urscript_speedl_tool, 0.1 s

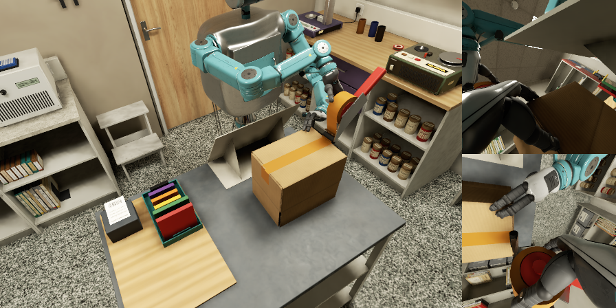R 345 616 857, 3 22 -98, 57 80 20, 96, tips 22 -12 123, 18 106 122, 2 106 126. L 258 778 909, -39 44 -81, 27 89 36, 86, tips 15 0 125, 20 -101 125, 4 -100 125. Base. Camera 972, -5 69 72, 100 7 0

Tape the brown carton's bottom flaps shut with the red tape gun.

speedl(in_tool([-0.043, 0.065, -0.023, 0.13, 0.00, -0.13]), a=5) # right
rq_move(23) # right
set_thumb([-0.017, -0.006, 0.002]) # right
set_index([0.000, 0.000, 0.000]) # right
set_middle([0.000, 0.000, 0.000]) # right
speedl(in_tool([0.000, 0.000, 0.000, 0.00, 0.00, 0.00]), a=5) # left
rq_move(67) # left
set_thumb([0.000, 0.000, 0.000]) # left
set_index([0.000, 0.000, 0.000]) # left
set_middle([0.000, 0.000, 0.000]) # left
set_base([0.000, 0.000, 0.00])
